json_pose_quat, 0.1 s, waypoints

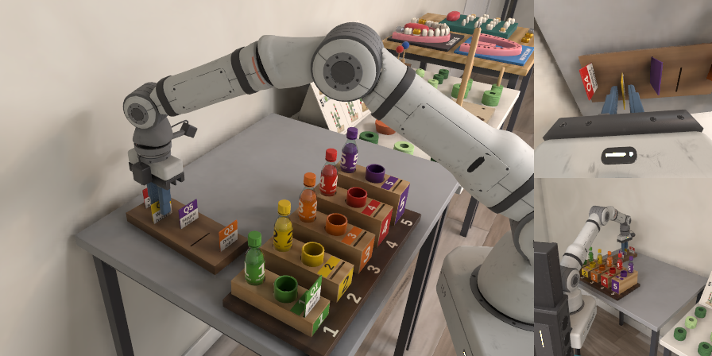R 732 -168 836, 1 0 -100, -82 57 -1, 18. Base. Camera 471 610 1417, 5 -84 -54, -100 -6 1
{"arm": {"position": [0.732, -0.168, 0.836], "rotation": [0.003, -0.465, 0.885, -0.002], "gripper": 0.018}, "base": [0.000, 0.000, 0.000]}

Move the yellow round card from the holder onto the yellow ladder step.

{"arm": {"rotation": [0.003, -0.471, 0.882, -0.002], "gripper": 0.000}}
